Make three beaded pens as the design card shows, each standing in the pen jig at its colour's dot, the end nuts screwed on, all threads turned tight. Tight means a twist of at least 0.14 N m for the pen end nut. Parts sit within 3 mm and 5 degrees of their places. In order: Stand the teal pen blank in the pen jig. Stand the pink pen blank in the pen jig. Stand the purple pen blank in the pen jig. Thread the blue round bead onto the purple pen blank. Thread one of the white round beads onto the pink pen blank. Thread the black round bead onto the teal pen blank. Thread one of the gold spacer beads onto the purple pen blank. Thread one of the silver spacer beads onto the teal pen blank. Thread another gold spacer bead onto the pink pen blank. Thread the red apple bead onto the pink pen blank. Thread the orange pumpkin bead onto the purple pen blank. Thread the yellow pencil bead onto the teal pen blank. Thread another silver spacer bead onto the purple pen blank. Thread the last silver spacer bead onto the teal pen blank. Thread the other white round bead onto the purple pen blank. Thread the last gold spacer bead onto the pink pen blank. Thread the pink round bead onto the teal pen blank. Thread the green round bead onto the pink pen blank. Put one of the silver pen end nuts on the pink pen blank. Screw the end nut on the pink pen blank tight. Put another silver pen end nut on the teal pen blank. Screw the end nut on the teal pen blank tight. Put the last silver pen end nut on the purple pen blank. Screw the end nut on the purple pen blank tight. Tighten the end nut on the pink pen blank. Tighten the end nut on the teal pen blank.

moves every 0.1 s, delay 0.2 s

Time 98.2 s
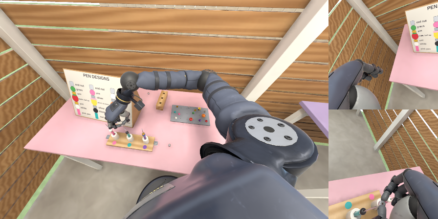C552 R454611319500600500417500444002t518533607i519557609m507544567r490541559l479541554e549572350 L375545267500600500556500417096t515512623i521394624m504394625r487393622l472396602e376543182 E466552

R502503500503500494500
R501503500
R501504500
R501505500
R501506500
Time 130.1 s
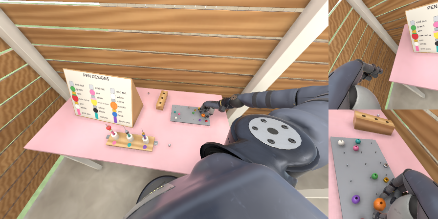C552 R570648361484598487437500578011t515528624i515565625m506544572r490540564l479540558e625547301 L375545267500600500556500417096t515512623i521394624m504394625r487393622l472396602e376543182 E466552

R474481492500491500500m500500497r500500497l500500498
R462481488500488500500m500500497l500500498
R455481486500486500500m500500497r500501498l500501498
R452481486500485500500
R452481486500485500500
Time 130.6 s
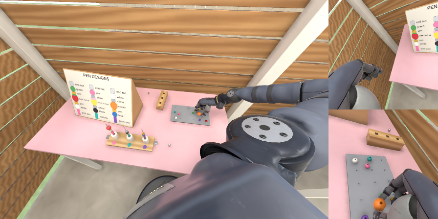C552 R556638357486598484425500566011t515529624i515565626m506544568r490540560l479540555e623543303 L375545267500600500556500417096t515512623i521394624m504394625r487393622l472396602e376543182 E466552

R452481485500485500500
R452481485500484500500
R452481485500484501500
R452481485499485501500
R453481485499485500500
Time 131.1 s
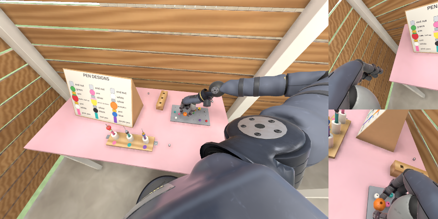C552 R530628349492598481409500542011t515529624i515565626m506544566r490541560l479541554e619547313 L375545267500600500556500417096t515512623i521394624m504394625r487393622l472396602e376543182 E466552

R453481485500485500500
R453481484500485500500
R453482481500485500500
R454483479500484501500e466514532
R456483477500484501500e462511531
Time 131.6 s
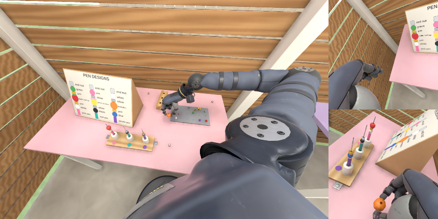C552 R505618340497598479401501515011t515529624i515565626m506544566r490541560l479541554e606557329 L375545267500600500556500417096t515512623i521394624m504394625r487393622l472396602e376543182 E466552

R457483474500484500500e459509530
R458484471500485500500
R462486471500486500500
R467488473500487500500
R475491478500490501500
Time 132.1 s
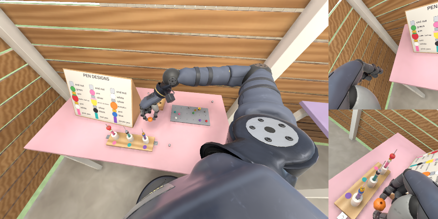C552 R483610326503598480401500486011t515529624i515565626m506544566r490541560l479541554e584562344 L375545267500600500556500417096t515512623i521394624m504394625r487393622l472396602e376543182 E466552

R484493485500494501500
R492496493500497500500
R498499498
hold
hold
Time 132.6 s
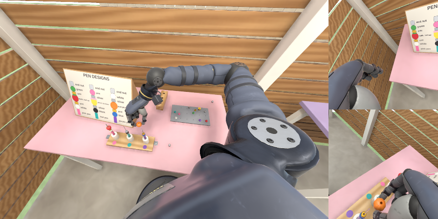C552 R475607319506598480403501476011t515529624i515565626m506544566r490541560l479541554e573563348 L375545267500600500556500417096t515512623i521394624m504394625r487393622l472396602e376543182 E466552

R504502497499500499500
R507503494499500498500
R506504494
R504504496
R502505498
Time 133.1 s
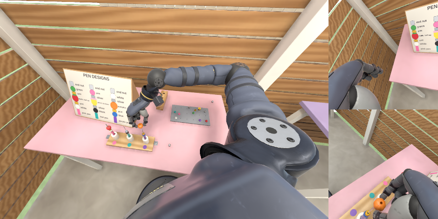C552 R477608317507598479403502476011t515529624i515565626m506544566r490541560l479541554e575564348 L375545267500600500556500417096t515512623i521394624m504394625r487393622l472396602e376543182 E466552

R500505499
R500506500
R500507500
R500511500
R500516500
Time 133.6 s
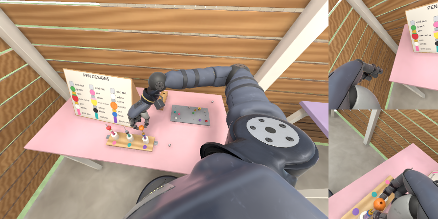C552 R477611317507598479403502476011t515529624i515565626m506544566r490541560l479541554e575565347 L375545267500600500556500417096t515512623i521394624m504394625r487393622l472396602e376543182 E466552

R500520500e500505499
R501521500
R500516500
R500511500
R500506500
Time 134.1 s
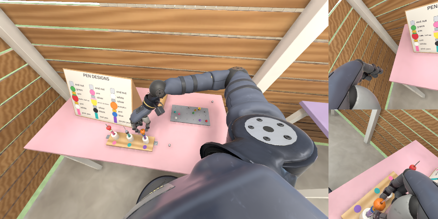C552 R477620317507598479403502476011t515529624i515565626m506544566r490541560l479541554e575568347 L375545267500600500556500417096t515512623i521394624m504394625r487393622l472396602e376543182 E466552

hold
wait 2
Rt500503499i501497499
Rt500501500i500499500
Rt500498500i500502500
Rt500497500i499503500
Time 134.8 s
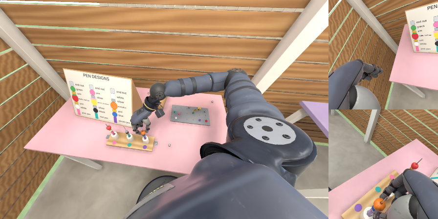C552 R477622317507598479403502476011t515529624i515565626m506544566r490541560l479541554e575569347 L375545267500600500556500417096t515512623i521394624m504394625r487393622l472396602e376543182 E466552

Rt500496500i500504500
Rt500495500i500505500m500500502r500500502l500500501
Rm500500505r500499504l500499503
Rl500499504
Rm500500505r500500504l501498503
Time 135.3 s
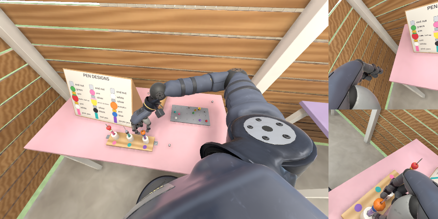C552 R477622317507598479403502476019t515523625i515571626m506544567r490541561l478541555e575569347 L375545267500600500556500417096t515512623i521394624m504394625r487393622l472396602e376543182 E466552

Ri500499500m500500502r500500502l501499502
R499498504m500500502r500500502
R498495512m500500502l500500501
R503495521500499500500
R514498527500496500500
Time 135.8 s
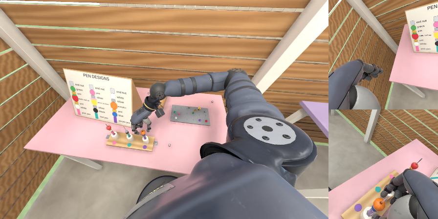C552 R477622317507598479403502476021t514522625i515572626m506543572r491540565l479539559e575569347 L375545267500600500556500417096t515512623i521394624m504394625r487393622l472396602e376543182 E466552

R527502529500493500500
R539507528500492500500
R545510527500491500500
R547511527500490500500
R546511527500490500500
